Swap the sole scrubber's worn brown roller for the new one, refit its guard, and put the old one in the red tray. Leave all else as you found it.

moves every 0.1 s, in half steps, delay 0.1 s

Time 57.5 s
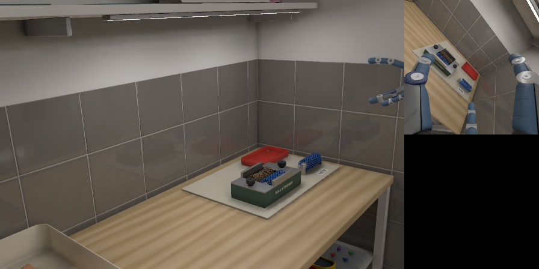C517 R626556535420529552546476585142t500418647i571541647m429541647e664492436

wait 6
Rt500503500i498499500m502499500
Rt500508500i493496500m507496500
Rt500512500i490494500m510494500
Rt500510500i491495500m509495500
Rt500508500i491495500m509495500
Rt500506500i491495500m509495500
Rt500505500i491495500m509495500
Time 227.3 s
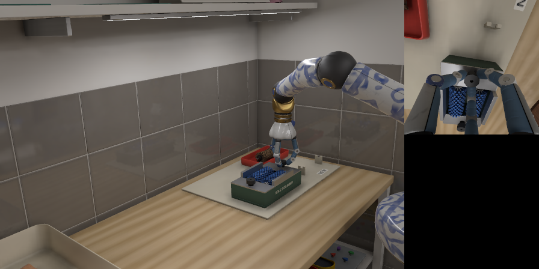C517 R567627578500600500532500405024t500481646i518509646m483510645e584539503

R498502500500504500500
hold
hold
Rt500510496i490492495m509491496
R498502500500496500500t500504499i496497499m503497499
Rt500499500i501500500m499500500
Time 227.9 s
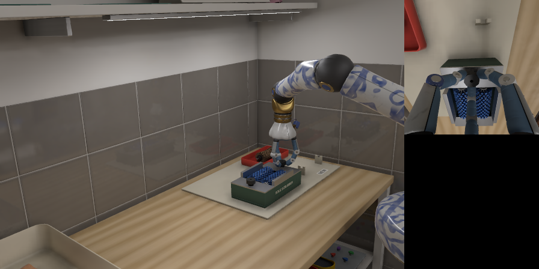C517 R567627578500600500527500404024t500481646i518509646m483510645e584539503

R498504500500494500500t500499500i501501500m499501500
R498504500500488500500t500498500i501501500m498501500
R500502500500478500500t500498500i501501500m498501500
R500500500500442500500t500493500i504502500m495503500
R500498500500402500500t500492500i507504500m494503501
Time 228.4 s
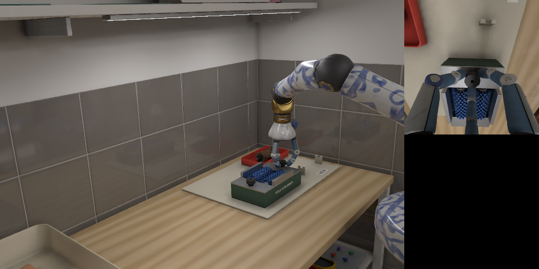C517 R567627578500600500536500407029t500479647i520512647m480512646e584538503

R500498500500384500500i506503500
R502500500500380500500i503502500
R502498500500380498500
R500498500500378498500t500499500
R500500500500382500500
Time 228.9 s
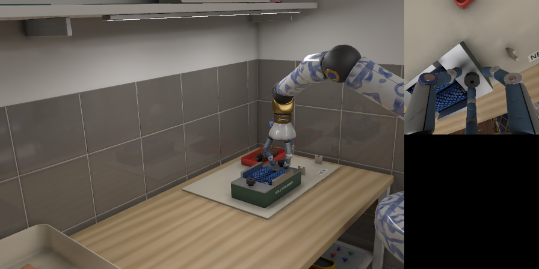C517 R567627578500600500600500493043t500471647i526515647m475514647e591532508

R500498502500380500500e519486512
R500498500500380500500
R500500500502380500500
R502500500502380500500
R500498500500380498500
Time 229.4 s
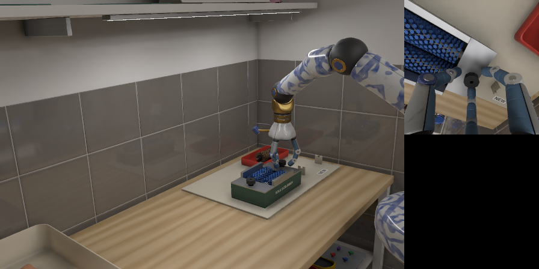C517 R567627578500600500559500581044t500470647i526515647m475514647e596529511

R500498500500380498500
R500500500500380500500
R500500500500380500500
R500498500500382500500
R500500500500382498500
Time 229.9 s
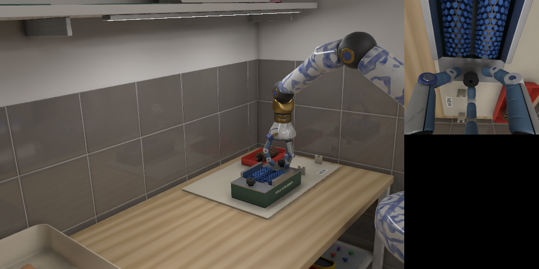C517 R567627578500600500443500582044t500470647i526515647m475514647e604526517

R502500500500380498500
R500500500500380500500
R500498500500380500500
R500498500502382500500
R500500500502380500500
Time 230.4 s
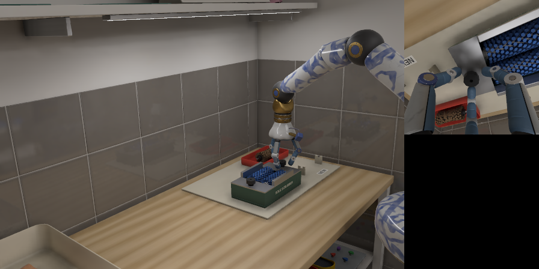C517 R567627578500600500400500497044t500470647i526515647m475514647e610525521

R500500500500382500500e518502514
R500500500500380498500
R500500498502378500500
R502500500502380500500
R502498500500382500500
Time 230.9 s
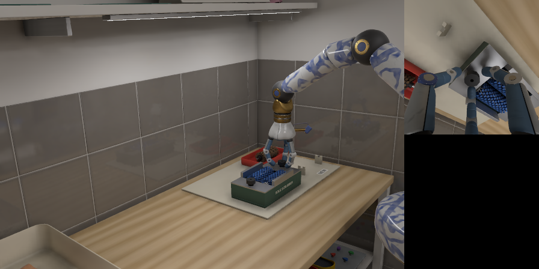C517 R567627578500600500460500408044t500470647i526515647m475514647e616526526

R500500500500380498500
R500500500502380500500
R500500500500388500500e531514525
R502500500500430500500
R500500502500474500500
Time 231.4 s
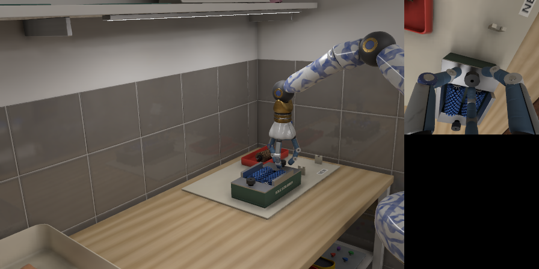C517 R567627578500600500568500426044t500470647i526515647m475514647e624529532

hold
hold
Rt500503500i497499500m503499500e507502504
R502500500500504500500t500509500i492496500m508496500
R502500500t500512500i489494500m510494500e510504506
